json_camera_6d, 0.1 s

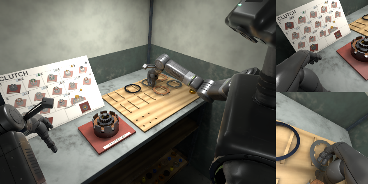R 92 -51 1171, 0 87 48, -33 -46 83, 21, tips 15 29 124, 24 65 126, 7 64 125, -10 40 66, -22 39 59. L -297 155 592, 28 72 64, 52 45 -73, 96, tips 15 12 123, 21 -106 124, 4 -106 125, -13 -107 122, -28 -104 102. Base. Camera 1349, 2 -85 -52
{"right": {"position": [0.092, -0.051, 1.171], "rotation": [-0.944, 0.157, -0.289, -0.329, -0.458, 0.826], "gripper": 0.021, "thumb": [0.015, 0.029, 0.124], "index": [0.024, 0.065, 0.126], "middle": [0.007, 0.064, 0.125], "ring": [-0.010, 0.040, 0.066], "little": [-0.022, 0.039, 0.059]}, "left": {"position": [-0.297, 0.155, 0.592], "rotation": [0.811, -0.532, 0.244, 0.516, 0.453, -0.727], "gripper": 0.096, "thumb": [0.015, 0.012, 0.123], "index": [0.021, -0.106, 0.124], "middle": [0.004, -0.106, 0.125], "ring": [-0.013, -0.107, 0.122], "little": [-0.028, -0.104, 0.102]}, "base": [0.000, 0.000, 0.000]}

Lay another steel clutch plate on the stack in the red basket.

{"right": {"position": [0.092, -0.051, 1.172], "rotation": [-0.952, 0.145, -0.270, -0.306, -0.461, 0.833], "gripper": 0.020, "thumb": [0.015, 0.030, 0.124], "index": [0.023, 0.064, 0.125], "middle": [0.007, 0.064, 0.125], "ring": [-0.010, 0.040, 0.067], "little": [-0.021, 0.039, 0.059]}, "left": {"position": [-0.297, 0.155, 0.592], "rotation": [0.810, -0.533, 0.244, 0.516, 0.453, -0.727], "gripper": 0.096, "thumb": [0.015, 0.012, 0.123], "index": [0.021, -0.106, 0.124], "middle": [0.004, -0.106, 0.125], "ring": [-0.013, -0.107, 0.122], "little": [-0.028, -0.104, 0.102]}, "base": [0.000, 0.000, 0.000]}
